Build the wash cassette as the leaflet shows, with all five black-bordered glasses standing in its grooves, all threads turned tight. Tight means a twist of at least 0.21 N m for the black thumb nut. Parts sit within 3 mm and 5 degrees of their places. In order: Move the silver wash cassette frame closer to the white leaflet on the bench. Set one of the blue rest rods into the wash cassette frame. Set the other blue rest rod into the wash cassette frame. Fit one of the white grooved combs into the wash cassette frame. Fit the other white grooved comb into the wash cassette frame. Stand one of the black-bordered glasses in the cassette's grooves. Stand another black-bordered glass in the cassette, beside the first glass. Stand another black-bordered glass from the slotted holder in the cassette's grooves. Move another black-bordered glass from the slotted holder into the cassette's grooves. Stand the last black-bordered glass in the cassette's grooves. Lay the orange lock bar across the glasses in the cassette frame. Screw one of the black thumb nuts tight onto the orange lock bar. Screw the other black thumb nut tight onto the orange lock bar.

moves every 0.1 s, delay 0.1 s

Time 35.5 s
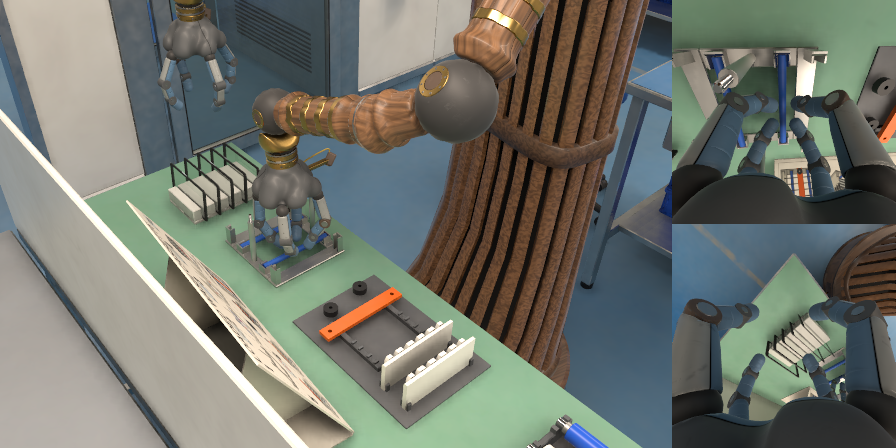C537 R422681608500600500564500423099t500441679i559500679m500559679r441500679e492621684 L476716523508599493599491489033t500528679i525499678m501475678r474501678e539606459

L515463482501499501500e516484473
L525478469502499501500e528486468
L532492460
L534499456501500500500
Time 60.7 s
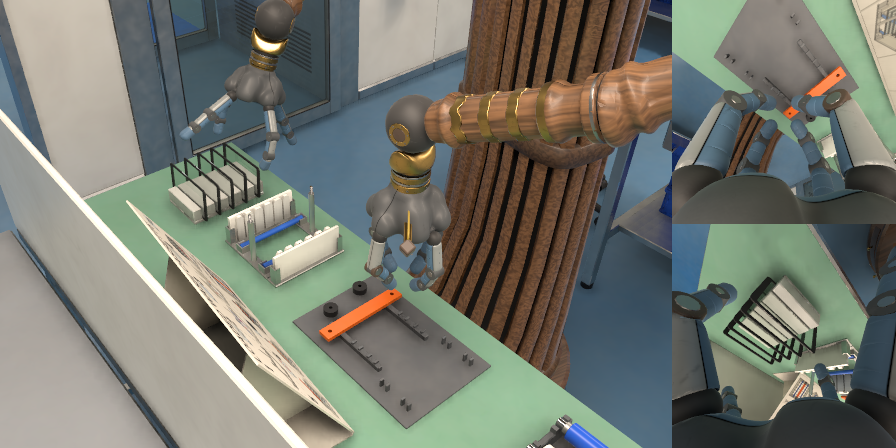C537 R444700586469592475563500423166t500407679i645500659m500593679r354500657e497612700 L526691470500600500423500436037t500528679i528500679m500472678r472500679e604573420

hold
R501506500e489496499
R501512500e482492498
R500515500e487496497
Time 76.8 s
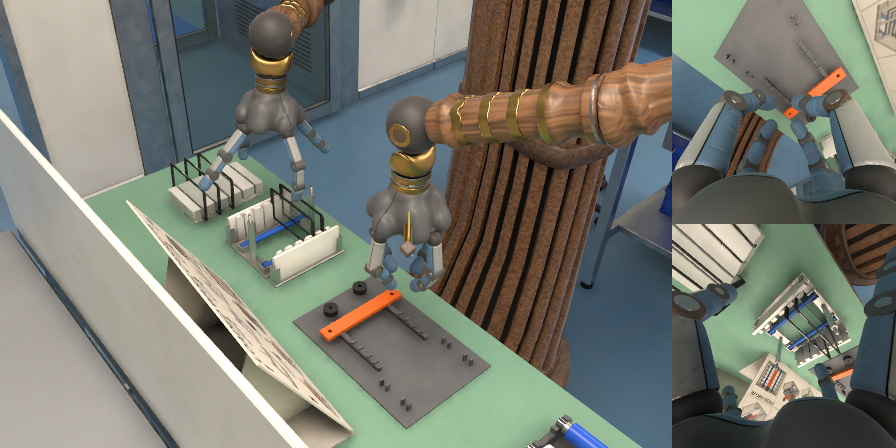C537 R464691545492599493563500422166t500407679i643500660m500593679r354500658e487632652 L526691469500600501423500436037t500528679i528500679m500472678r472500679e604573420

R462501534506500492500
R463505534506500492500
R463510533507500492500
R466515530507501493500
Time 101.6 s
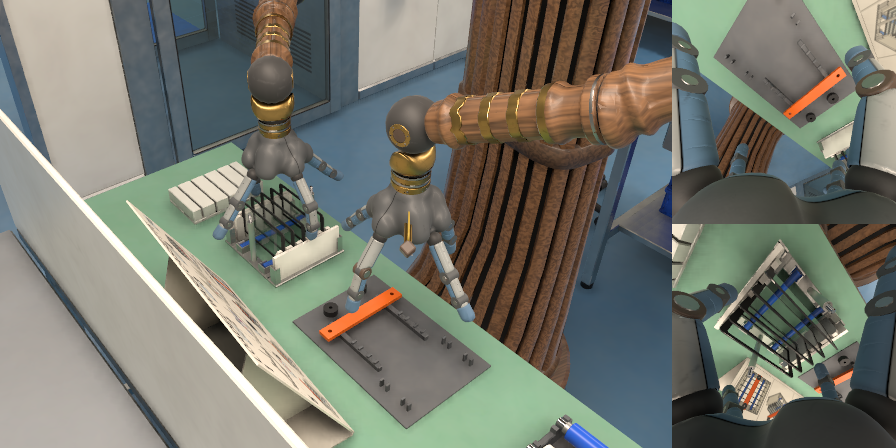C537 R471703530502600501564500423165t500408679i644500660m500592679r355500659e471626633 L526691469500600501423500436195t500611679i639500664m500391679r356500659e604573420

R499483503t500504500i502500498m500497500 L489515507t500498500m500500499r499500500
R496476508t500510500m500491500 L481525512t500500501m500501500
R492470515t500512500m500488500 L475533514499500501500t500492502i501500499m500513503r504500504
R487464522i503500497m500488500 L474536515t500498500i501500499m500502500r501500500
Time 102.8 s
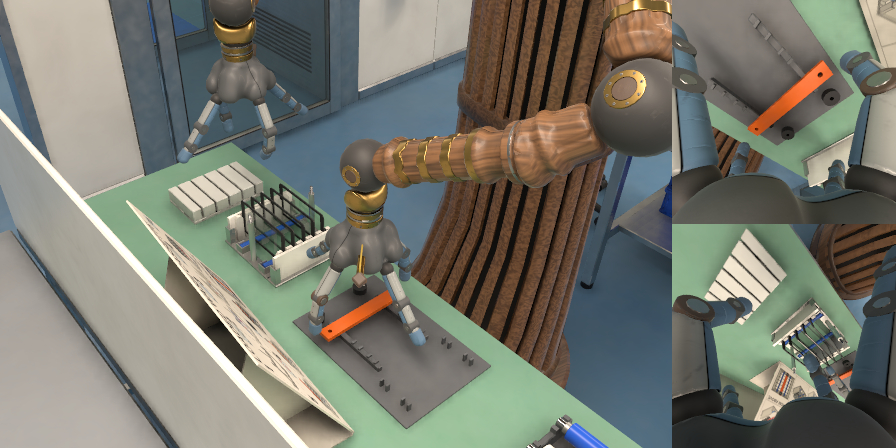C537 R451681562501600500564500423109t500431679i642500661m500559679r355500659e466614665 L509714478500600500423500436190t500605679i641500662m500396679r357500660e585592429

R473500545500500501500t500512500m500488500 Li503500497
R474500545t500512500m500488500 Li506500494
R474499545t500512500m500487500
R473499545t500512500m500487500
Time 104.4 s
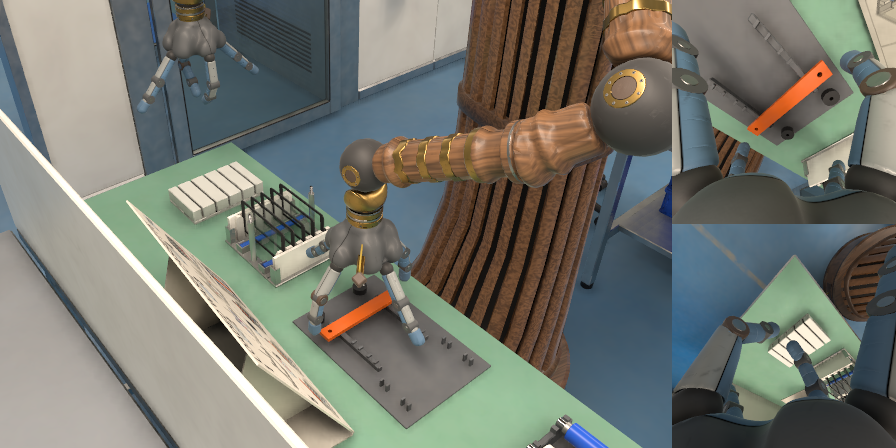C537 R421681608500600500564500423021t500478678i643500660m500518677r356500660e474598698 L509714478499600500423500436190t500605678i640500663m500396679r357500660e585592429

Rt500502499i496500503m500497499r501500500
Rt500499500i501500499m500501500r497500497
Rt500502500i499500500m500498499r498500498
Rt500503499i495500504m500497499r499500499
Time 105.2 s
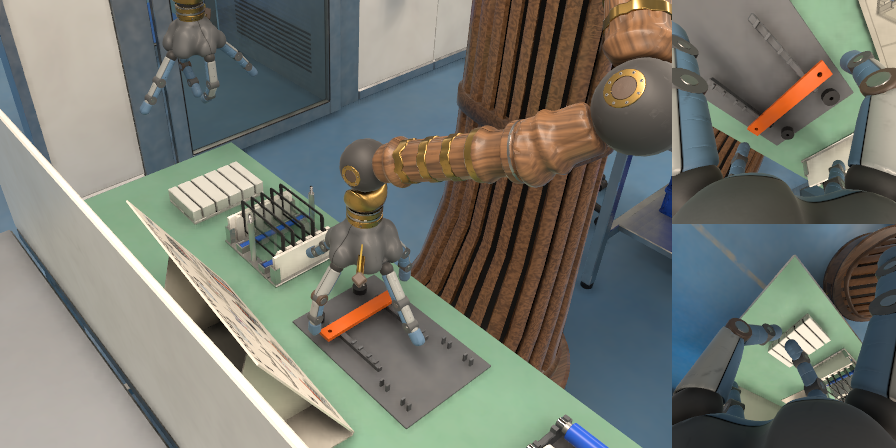C537 R421681608500600500564500423014t500482677i638500664m500516677r361500664e474598697 L509714478499600500423499436190t500605678i640500663m500396679r357500660e585592429

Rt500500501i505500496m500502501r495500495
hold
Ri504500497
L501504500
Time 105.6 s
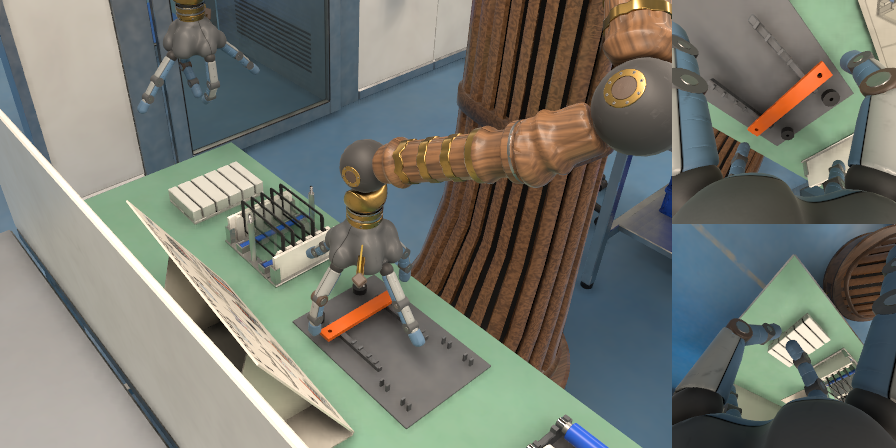C537 R422681608500600500564500423018t500481679i645500659m500518678r356500659e474598697 L509714478499600500423499436190t500605678i640500663m500396679r357500660e585592429

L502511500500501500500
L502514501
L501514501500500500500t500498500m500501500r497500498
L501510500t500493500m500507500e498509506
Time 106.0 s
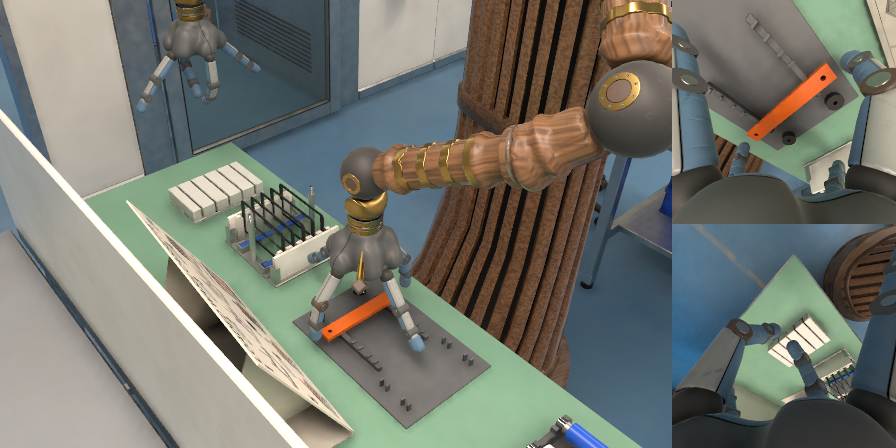C537 R422681608500600500564500423019t500480679i646500657m500519678r354500657e474599697 L509718478500600500422500437190t500605678i640500663m500396679r357500660e584594430

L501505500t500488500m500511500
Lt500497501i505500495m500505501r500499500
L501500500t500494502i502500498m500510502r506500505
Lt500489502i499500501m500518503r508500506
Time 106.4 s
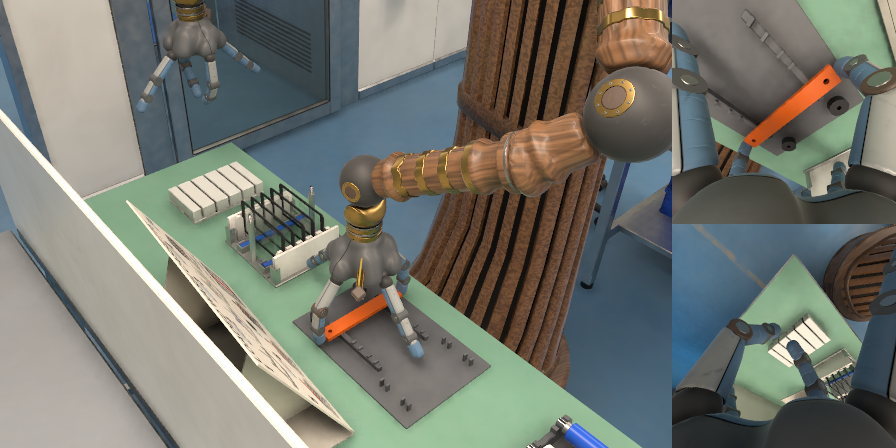C537 R422681608500600500564500423019t500480679i646500657m500519678r354500657e474599697 L509721478500600500423500437174t500597679i640500663m500403679r354500658e584596431

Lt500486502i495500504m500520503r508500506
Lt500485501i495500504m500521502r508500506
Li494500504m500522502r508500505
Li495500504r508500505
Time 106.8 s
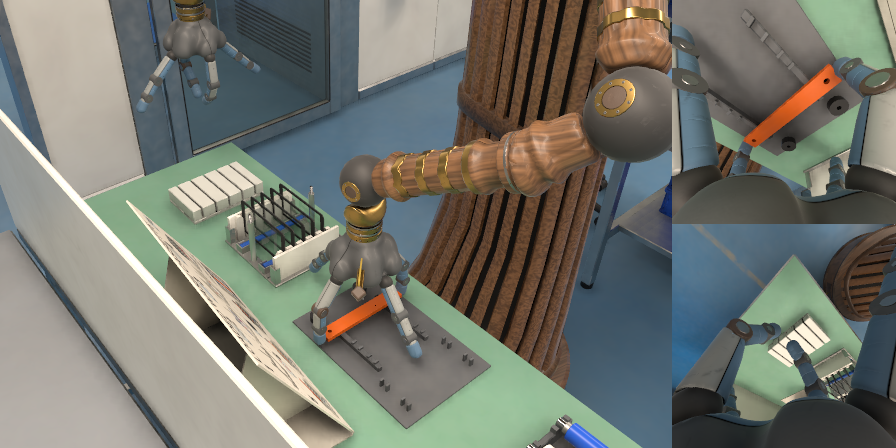C537 R422681608500600500564500423019t500480679i646500657m500519678r354500657e474599697 L509721478500600500423500437170t500595680i635500667m500405680r364500665e584596431

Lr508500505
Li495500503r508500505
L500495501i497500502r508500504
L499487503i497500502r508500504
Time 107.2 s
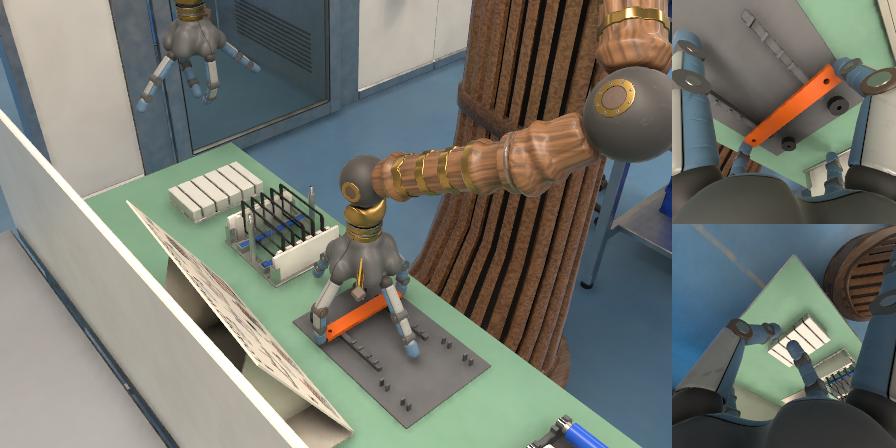C537 R422681608500600500564500423019t500480679i646500657m500519678r354500657e474599697 L509721478500600500423500437170t500595679i631500670m500405680r372500670e584596431

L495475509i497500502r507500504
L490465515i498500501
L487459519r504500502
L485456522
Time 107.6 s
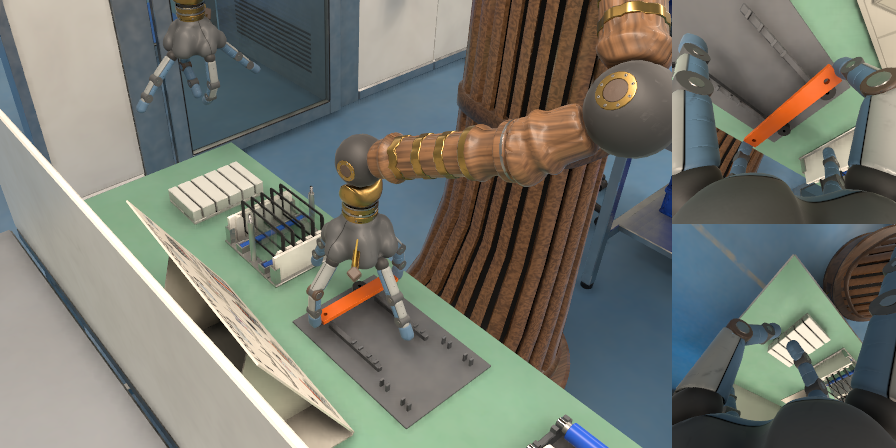C537 R422681608500600500564500423019t500480679i646500657m500519678r354500657e474599697 L506712481500600500423499437170t500595679i626500673m500405680r382500676e583592429

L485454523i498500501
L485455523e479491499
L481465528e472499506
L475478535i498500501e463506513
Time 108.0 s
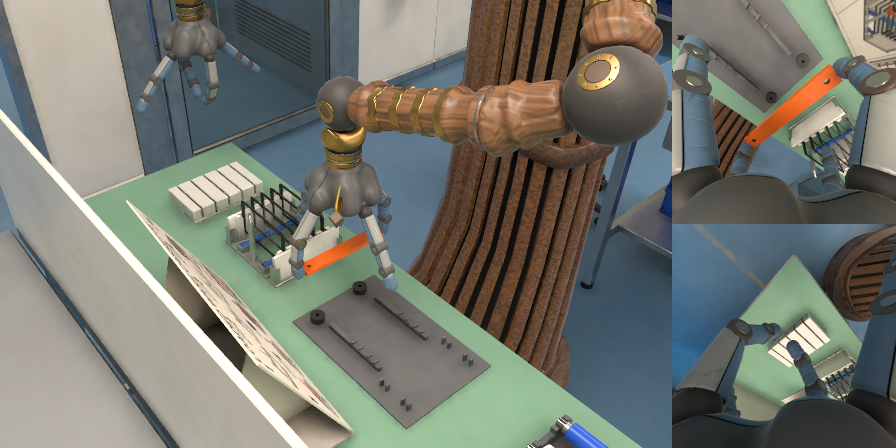C537 R422681608500600500564500423019t500480679i646500657m500519678r354500657e474599697 L499692491500600500423499436170t500595679i624500674m500405680r385500677e575588428

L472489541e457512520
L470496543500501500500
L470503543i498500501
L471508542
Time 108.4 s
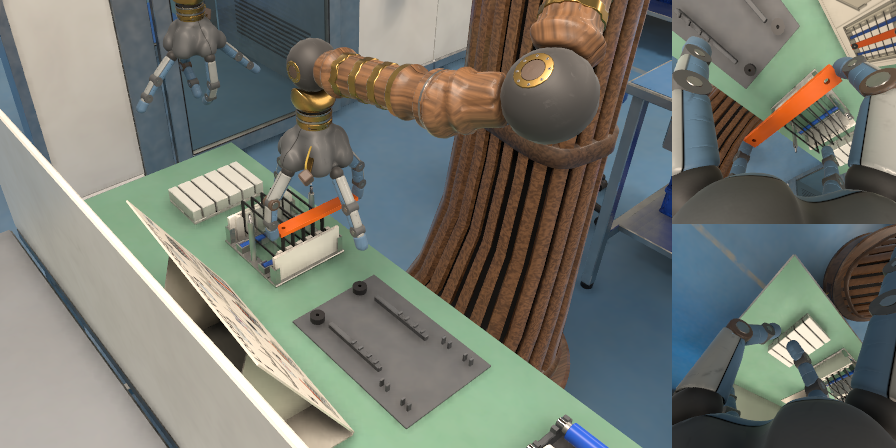C537 R422681608500600500564500423019t500480679i646500657m500519678r354500657e474599697 L487686508500600500422500437170t500595679i623500674m500406680r385500677e558592435

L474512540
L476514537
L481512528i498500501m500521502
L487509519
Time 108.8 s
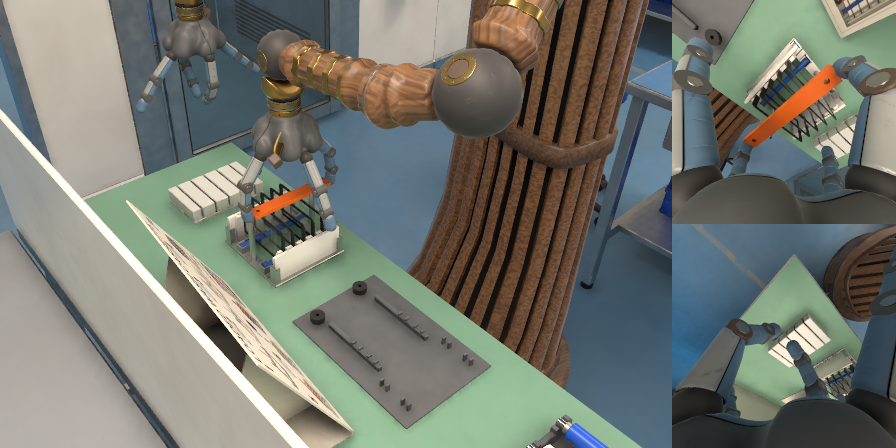C537 R422681608500600500564500423019t500480679i646500657m500519678r354500657e474599697 L474691526501600499422500437170t500595679i621500675m500406680r385500677e541598449

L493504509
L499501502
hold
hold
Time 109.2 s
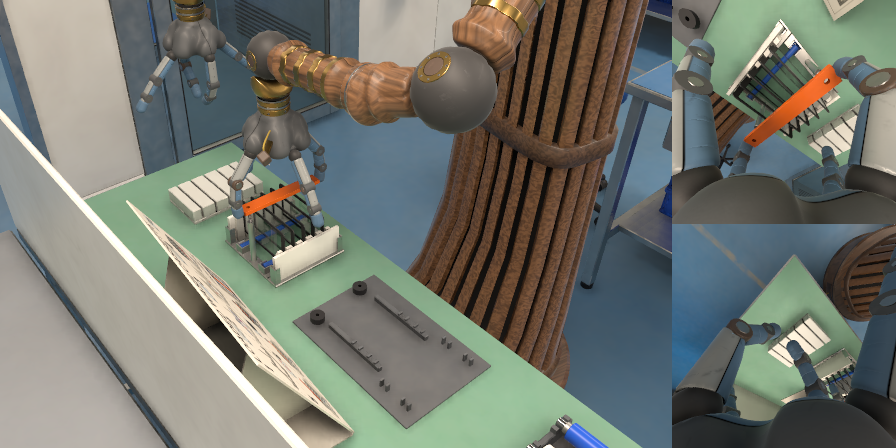C537 R422681608500600500564500423019t500480679i646500657m500519678r354500657e474599697 L470693531500600499422500437170t500595679i620500676m500405680r385500677e537600454

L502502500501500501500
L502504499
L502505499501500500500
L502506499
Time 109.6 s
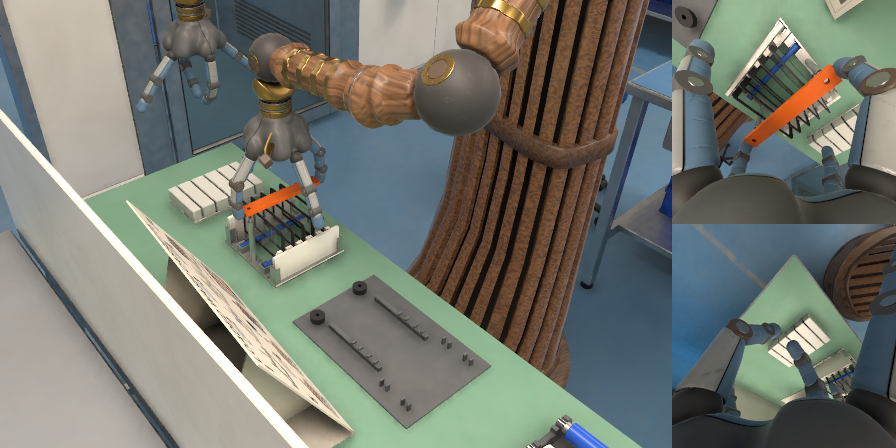C537 R422681608500600500564500423019t500480679i646500657m500519678r354500657e474599697 L470694531499600500422500437170t500595679i620500676m500405680r385500677e538600454

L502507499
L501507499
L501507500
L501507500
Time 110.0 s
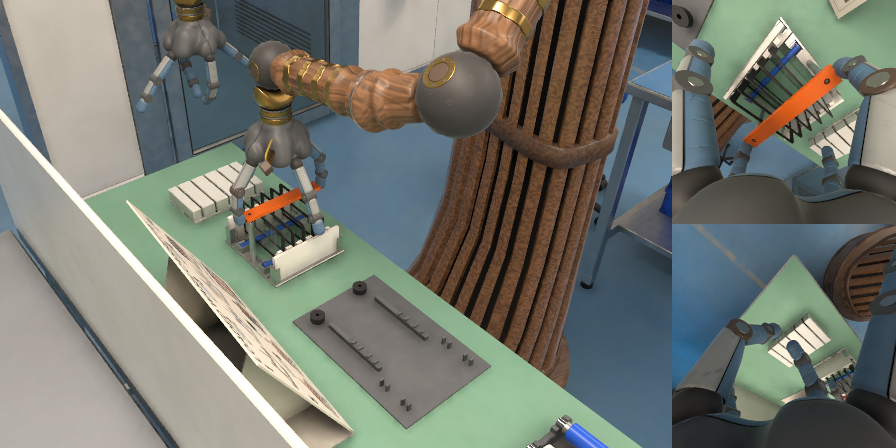C537 R422681608500600500564500423019t500480679i646500657m500519678r354500657e474599697 L470698531500600501422500437170t500595679i620500676m500405680r385500677e538602455

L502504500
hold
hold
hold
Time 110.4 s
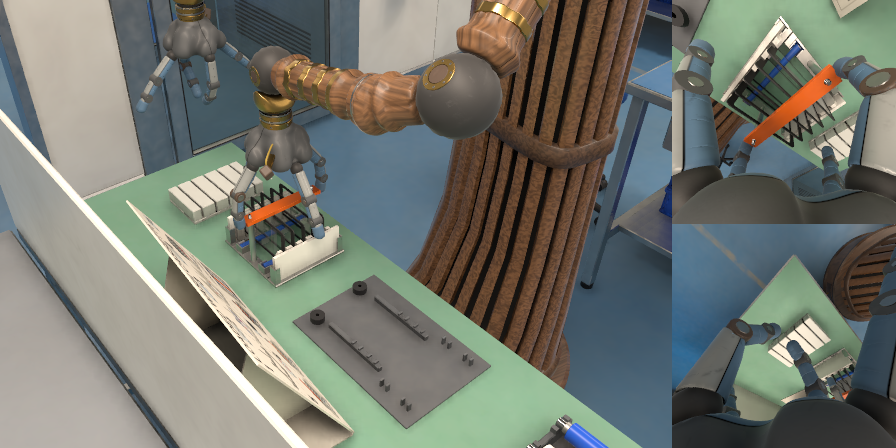C537 R422681608500600500564500423019t500480679i646500657m500519678r354500657e474599697 L470700531500600501422500437170t500595679i620500676m500405680r385500677e538602455

Lt500488502i499500500m500519502
Lt500494502i496500501m500510502r502500501
Lt500504502i494500502m500497502r504500502
Lt500509501i493500503m500489500r505500502
Lt500508500i494500502m500491499r504500501
Lt500510498m500489498
hold
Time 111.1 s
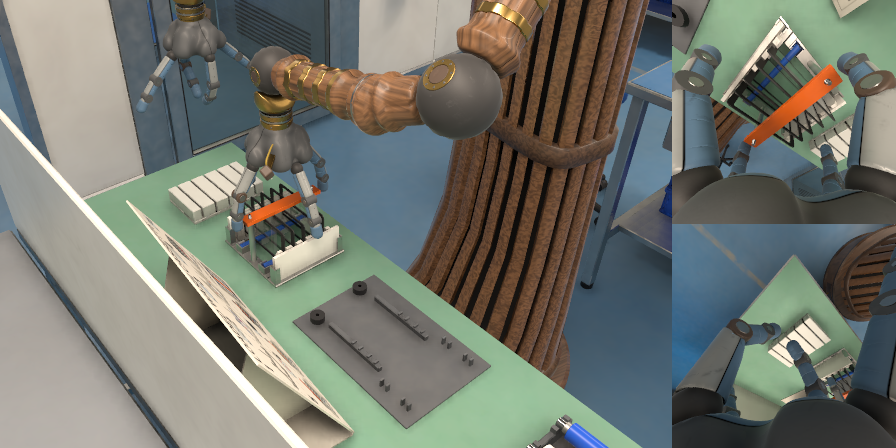C537 R422681608500600500564500423019t500480679i646500657m500519678r354500657e474599697 L470700531500600501422500437187t500604680i612500679m500397680r389500679e539602455

Lt500504499
hold
R502500496499500499500 L502495499
R503503490498500498500 L503488498500499500500
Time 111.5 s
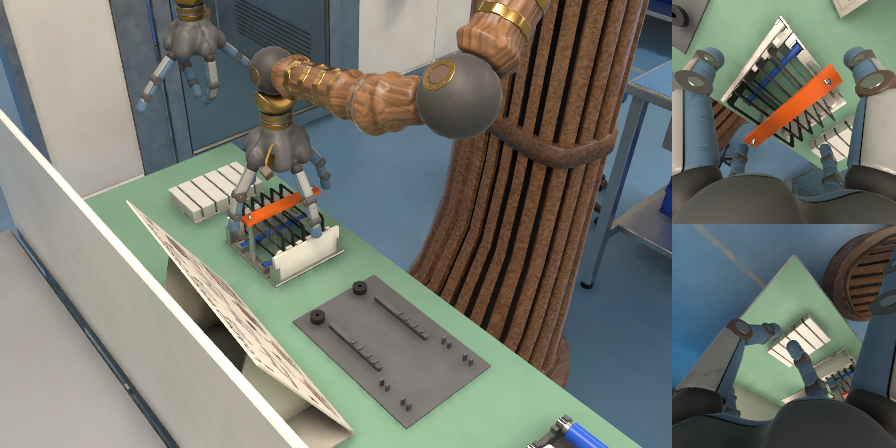C537 R422681608500600500564500423019t500480679i646500657m500519678r354500657e474599697 L470700531500600501422500437195t500610679i610500679m500390679r390500679e539602455

R506507480495500497500 L509483492500495500500t500494500i494500500m500506500r506500500
R509511470492501494500 L520480482500489500500t500488500i489500500m500511500r511500500
R510513462491501493500 L529480473500485500500t500489500i489500500m500511500r512500500
R511515457490500492500 L534483468500483500500t500491500i490500500m500510500r511500500
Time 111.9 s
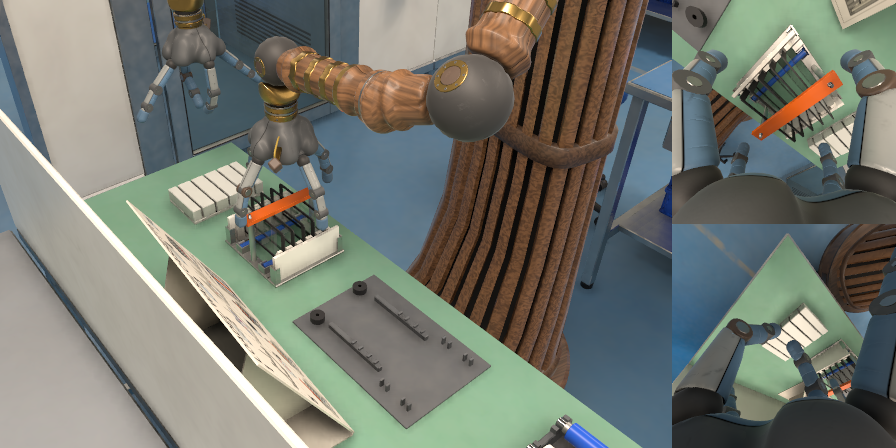C537 R423684600506600493563491423019t500480679i646500657m500519678r354500657e474603693 L475693527499600501428500431187t500603679i603500679m500397679r397500679e544601450

R512516455489500492500 L536489467500482499500t500494500i490500500m500511500r511500500
R512517456488500491500 L537495466500481499500t500495500i490500500m500511500r511500500
R511517456488500491500 L536504468499482499500t500495500i490500500m500510500r511500500
R511517456488500492500 L533514471499482499500t500493500i490500500m500511500r512500500
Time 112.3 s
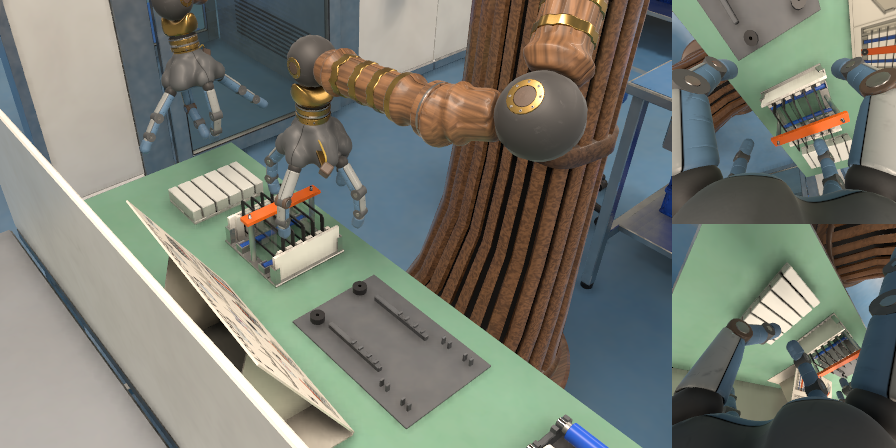C537 R429691580519596478560470426019t500480679i646500657m500519678r354500657e473611682 L489688513499600501449500414163t500593679i590500679m500410679r411500679e564602440

R511517455488500492500 L527525475500482499500t500492500i489500500m500511500r512500500
R511517455488501492500 L523536480500482499500t500492500i489500500m500511500r512500500
R511517457489501492500 L520541483499482499500t500492500i489500500m500511500r512500500
R510516461490500492500 L518541484499482499500t500492500i489500500m500511500r512500500
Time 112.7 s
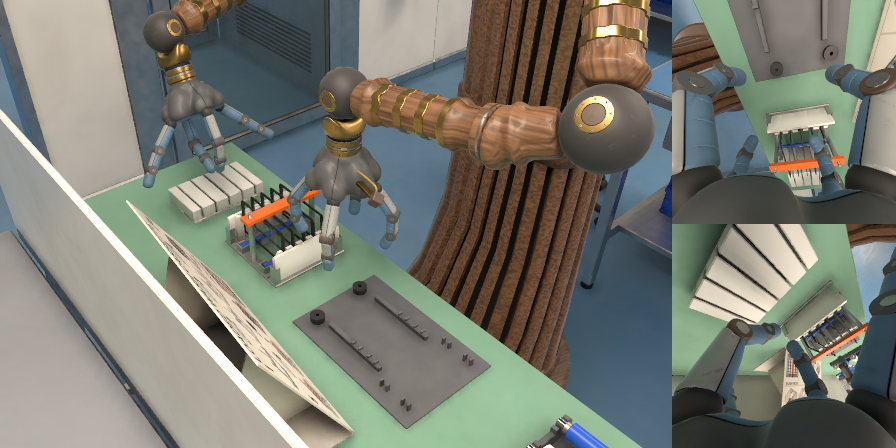C537 R433698562531588464556452432019t500480679i646500657m500519678r354500657e474619668 L500696503499600501472500404144t500585679i579500679m500422679r423500679e582606439

R508513468491500494500 L516534486500485500500t500491500i489500500m500512500r512500500
R506509477493501496500 L512524490500490500500t500491500i488500500m500512500r512500500
R504504487496501498500 L507513495499494500500t500491500i488500500m500512500r512500500
R501501496 L504505499t500489500i488500500m500513500r512500500
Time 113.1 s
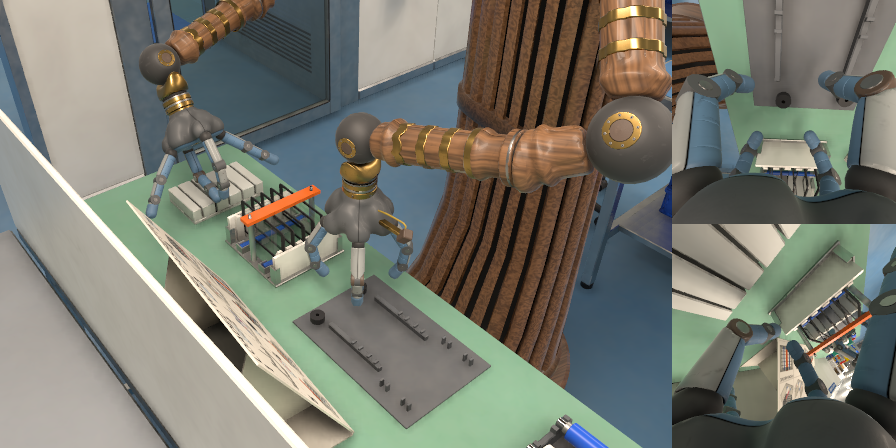C537 R437705545541577451549436440019t500480679i646500657m500519678r354500657e474624656 L508714496500600501497501400116t500573679i564500679m500437679r439500679e592611443

Lt500488500i487500500m500513500r512500500
Lt500488500i487500500m500513500r512500500
Lt500487500i487500500m500513500r513500500
Lt500487499i487500499m500513499r513500499
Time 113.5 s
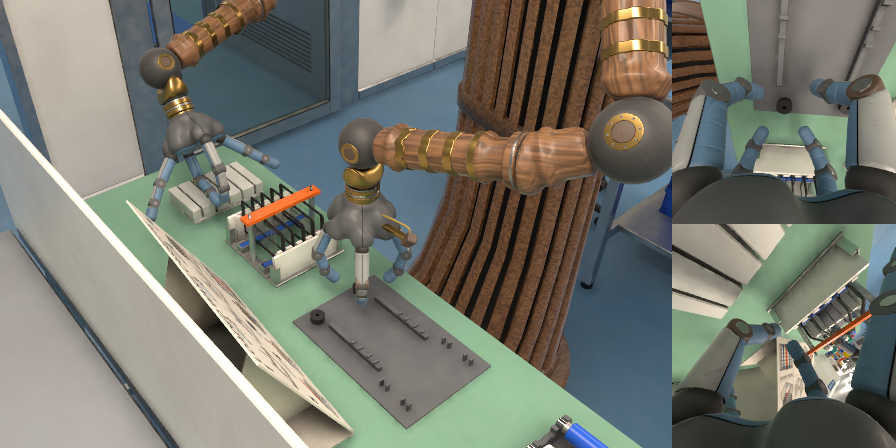C537 R437705543541576450548436441019t500480679i646500657m500519678r354500657e475624655 L509715495500600500499500400087t500559679i549500679m500452679r454500679e593612443

Lt500487499i486500499m500514499r513500499
Lt500487500i488500500m500506500r505500500
Lt500488500i495500500m500505500r504500500
Lt500488500i496500500m500504500r503500500
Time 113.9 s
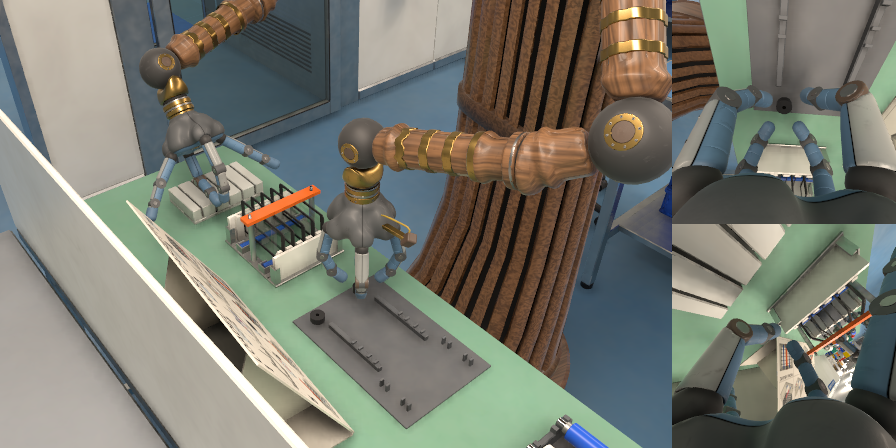C537 R438705543541577450548436441019t500480679i646500657m500519678r354500657e475624655 L509715495500600500499500400056t500542679i534500679m500467679r468500679e593612443

Lt500499499i495500498m500505498r505500499
Lt500496498i489500496m500511496r511500496
Lt500497500i499500500m500501500r500500501
Lt500495499i496500499m500504499r503500499
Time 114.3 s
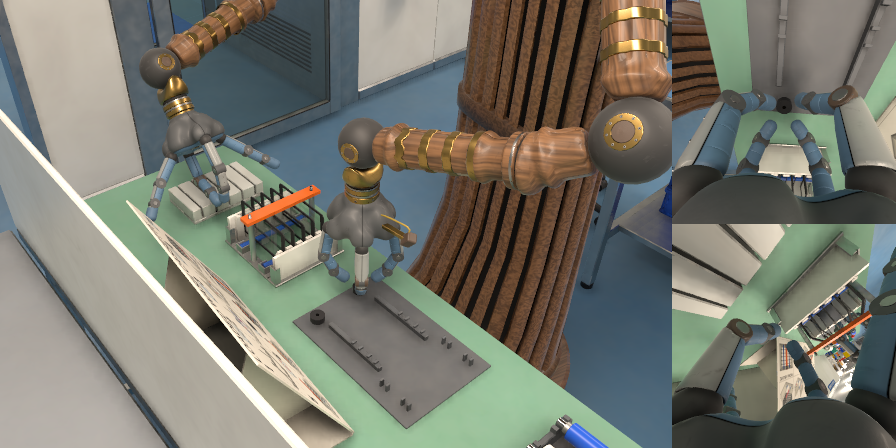C537 R438705543541577450548436441019t500480679i646500657m500519678r354500657e475624655 L509715495500600500499500400042t500534678i527500677m500472677r473500678e593612443

Lt500492497i492500496m500509496r508500496
Lt500499501i504500501m500496501r497500501
Lt500499500i500501500m500501500r501500500
Lt500503503i508500504m500492504r492500504
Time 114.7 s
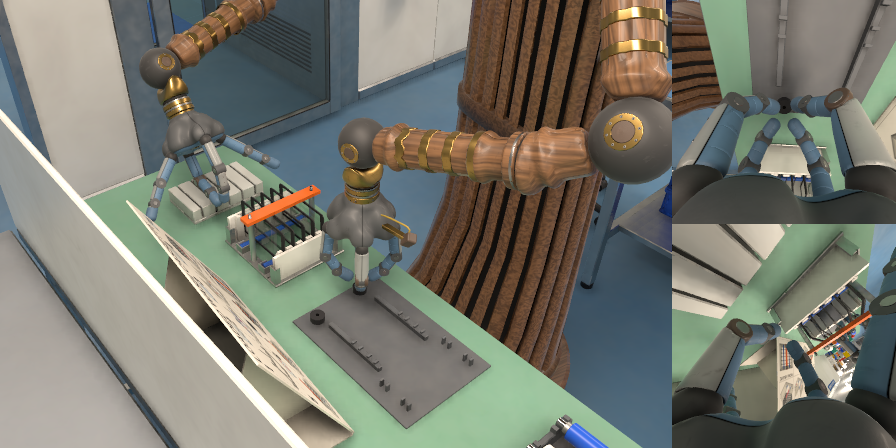C537 R438705543541577450548436441019t500480679i646500657m500519678r354500657e475624655 L509715495500600500499500400028t500527676i521500675m500479675r478500675e593612443

Lt500502501r495500502
L500503500
L500509500501500501500
L500513501i501500500m500499500
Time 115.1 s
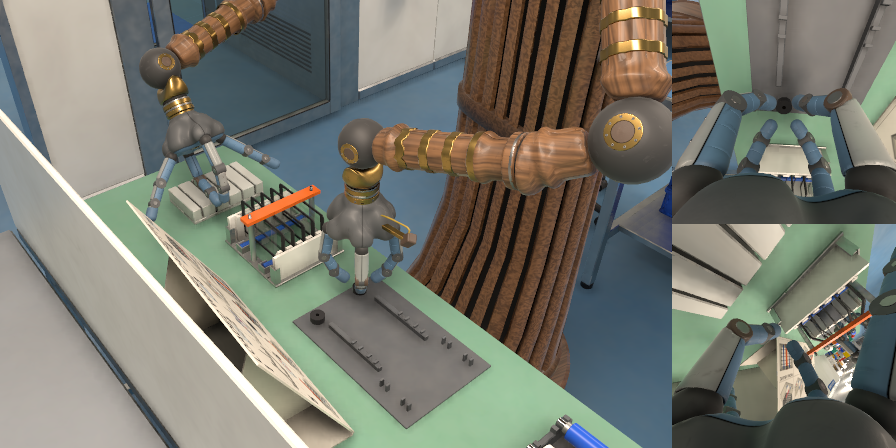C537 R438705543541577450548436441019t500480679i646500657m500519678r354500657e475624655 L509716495500600500499500400039t500530679i529500679m500471679r471500679e592612444

L501514501
L501512501t500495500i494500500m500506500r506500500
L501507500t500489500i488500500m500512500r512500500
L501502500t500488500i487500500m500512500r513500500
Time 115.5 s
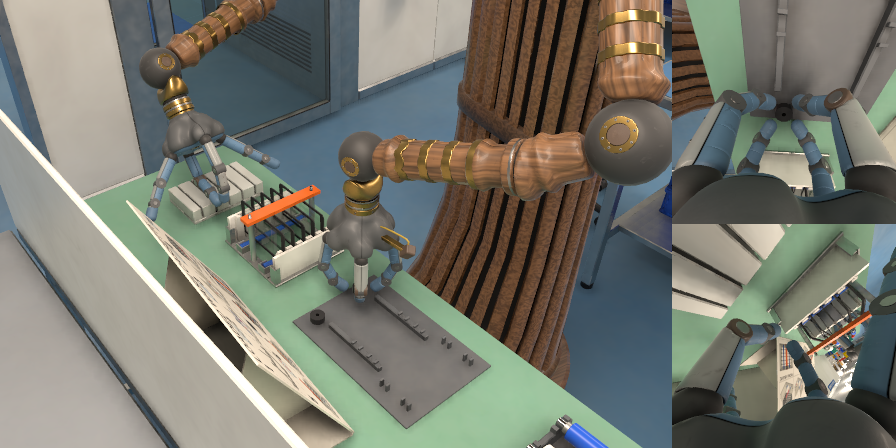C537 R437705543541577450548436441019t500480679i646500657m500519678r354500657e475624655 L508722495500600501499501400038t500529679i529500679m500471679r471500679e592613445

Lt500498499i496500498m500504498r504500498
Lt500497497i493500495m500507495r506500495
Lt500495496i491500494m500509494r509500494
hold
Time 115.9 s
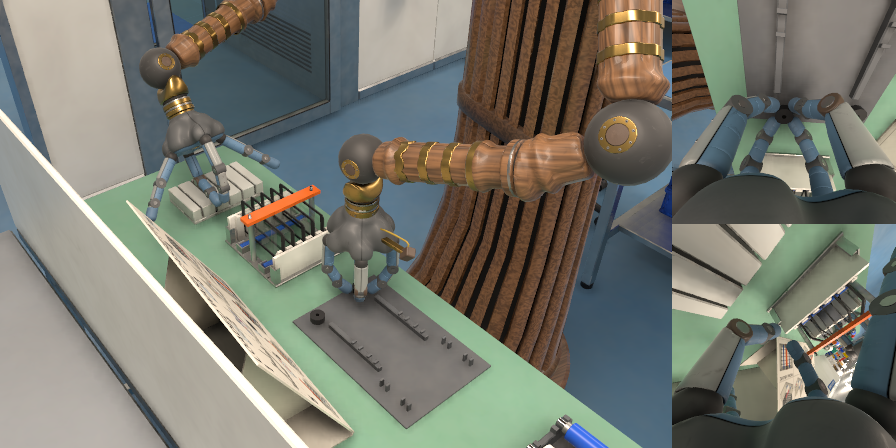C537 R438705543541577450548436441019t500480679i646500657m500519678r354500657e475624655 L508722495499600501499501400025t500523679i522500679m500478679r478500679e592613445

Lm500507496r508500496
hold
Lm500507497
hold
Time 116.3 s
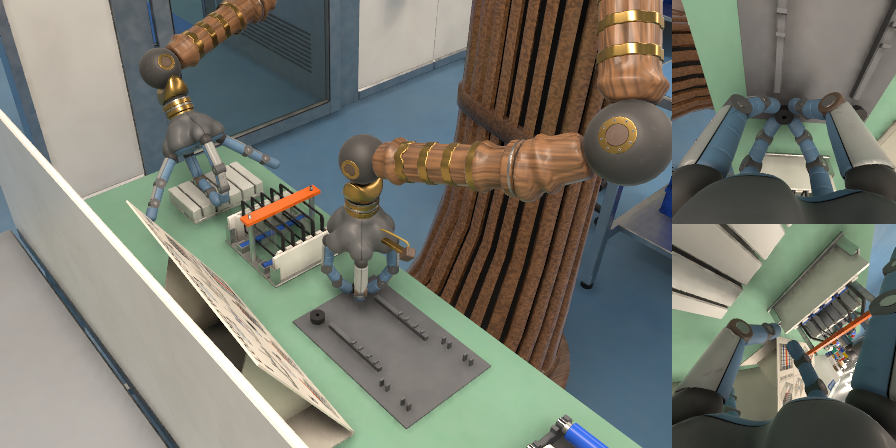C537 R437705543541577450548436441019t500480679i646500657m500519678r354500657e475624655 L508722495499600501499501400024t500522678i521500679m500479678r478500678e592614445

R503501499 L501496501500499500500e501502503
R505503496 L500491501500497500500
R507505494 L499488503500492500500
R508505494 L498486505500485500500
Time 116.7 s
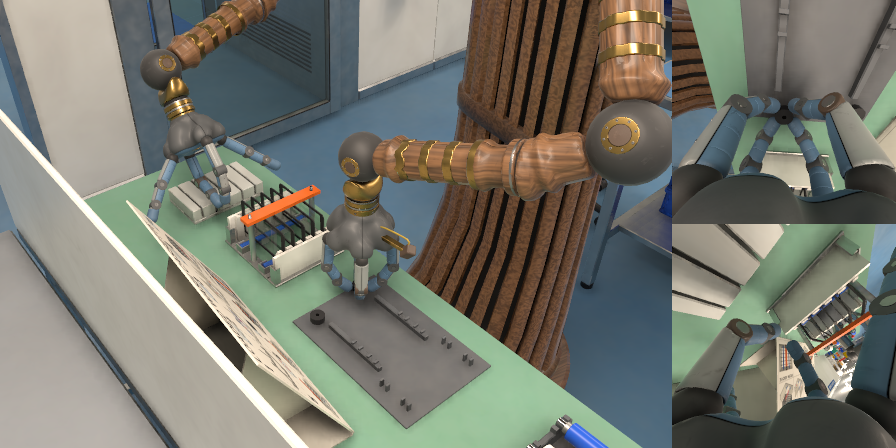C537 R438706542541576450548436441019t500480679i646500657m500519678r354500657e475625655 L508720496500600501501501400024t500522678i521500679m500479678r478500678e593614446

R507506495 L498482508500478500500
R504508496 L497479510500472500500
R503508498e497499495 L496478510500470500500
R502506500 L495477510500469499500e508521527
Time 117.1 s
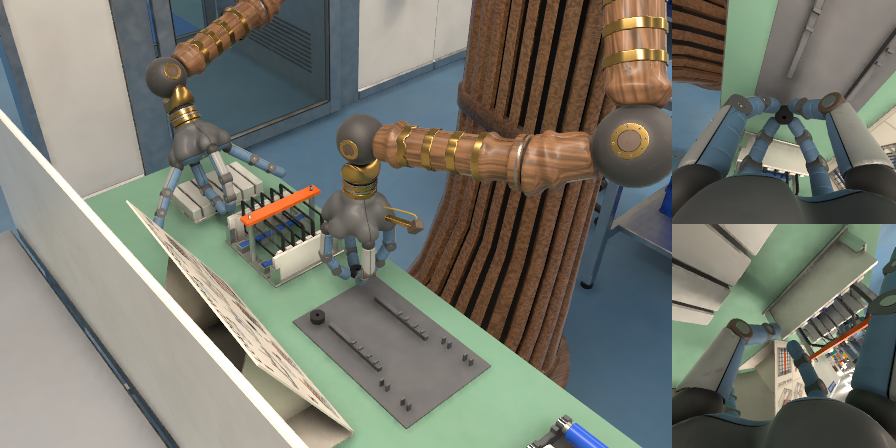C537 R441709540541577450548436441019t500480679i646500657m500519678r354500657e476626652 L507713498499600501533501405024t500522678i521500679m500479678r478500678e598619451

R501504501 L495477511500469499500e506522529
R500504501 L496478511499469500500e504520529
R500503500 L496478510499469500500e503519529
R501503500 L496477510500469500500e500519531
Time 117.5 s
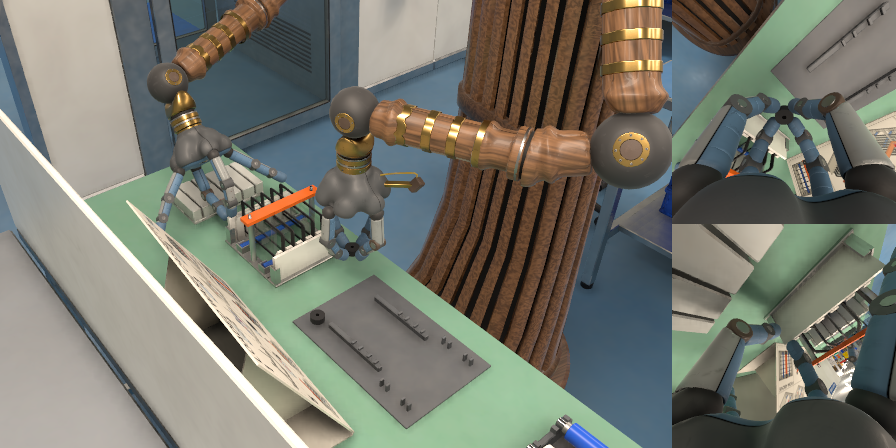C537 R441712540541576450548436441020t500480679i646500657m500520679r354500657e476626652 L505703503499600501572501431024t500522678i521500679m500479678r478500678e602627463

R501503500 L495479511500470500500e498518533
L495480512500470500500e496518535
L494483513500469499500
R502503500500500501500m499497500 L493486514499469499500
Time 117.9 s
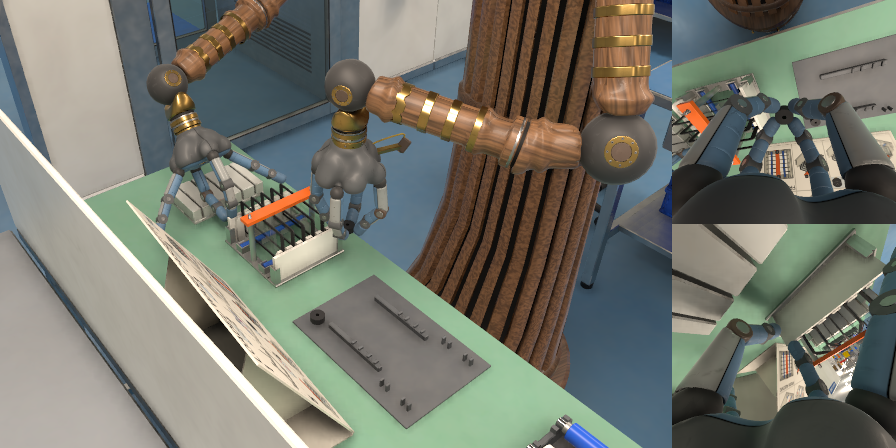C537 R441712540541576450548435441022t500480679i646500657m501522679r354500657e475626651 L502694508499600501596501471024t500522678i521500679m500479678r478500678e602635477

L493489517499469500500
Rm498496499 L492492519500469500500
L491495520500470500500e488511540
L490497521499470500500e487508533
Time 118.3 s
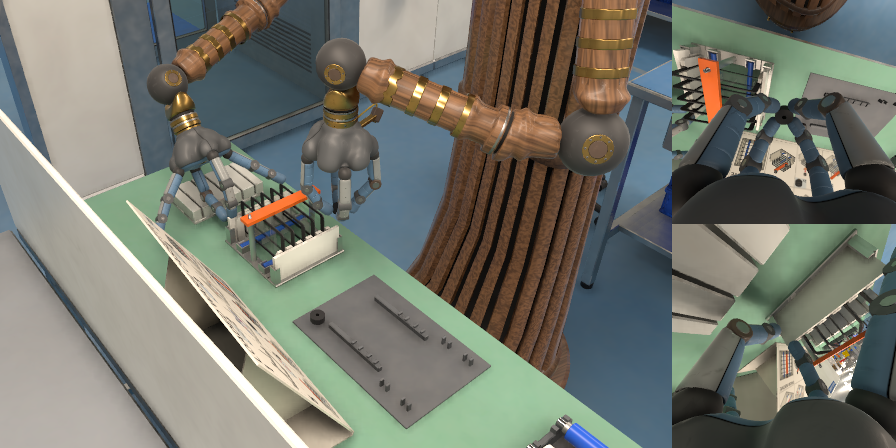C537 R441712540541576449548435441022t500480679i646500657m501522680r354500657e476626652 L499689515499600501598500519024t500522678i521500679m500479678r478500678e598641492

Rm498495499 L490499522499469500500e486506525
L490500522500469500500
Rm498494498 L489499522500470500500
L490499522500470500500
